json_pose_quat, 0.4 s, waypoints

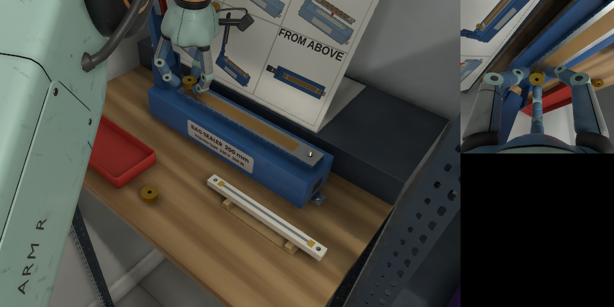R 622 86 103, 3 7 -100, -99 10 -2, 32, tips 0 -24 147, 21 12 146, -20 12 146. Base. Camera 48 -141 517, 70 17 -70, 28 -96 4
{"arm": {"position": [0.622, 0.086, 0.103], "rotation": [0.036, -0.671, 0.741, 0.018], "gripper": 0.032, "thumb": [0.000, -0.024, 0.147], "index": [0.021, 0.012, 0.146], "middle": [-0.020, 0.012, 0.146]}, "base": [0.000, 0.000, 0.000]}

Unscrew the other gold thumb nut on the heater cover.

{"arm": {"rotation": [0.031, -0.409, 0.911, 0.028], "middle": [-0.021, 0.012, 0.146]}}
